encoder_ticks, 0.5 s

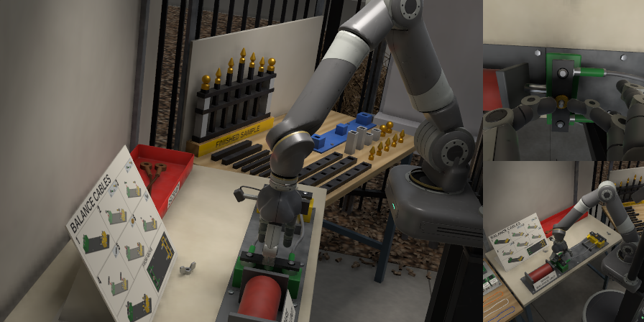R joints -13 27 23 118 -29 44 133, 454 262 927, 1 1 -100, -11 -99 -1, 15, tips 0 -23 159, 30 95 176, 0 15 161, -30 95 176. Torso joints 776. Camera 548 1756 1751, 0 -93 -38, -99 -5 13
1895,2360,2314,3385,1723,2547,3559,15,0,-23,159,30,95,176,0,15,161,-30,95,176,776

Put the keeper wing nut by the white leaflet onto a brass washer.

1895,2360,2314,3385,1723,2546,3560,38,0,-32,158,30,115,165,0,30,160,-30,112,167,776
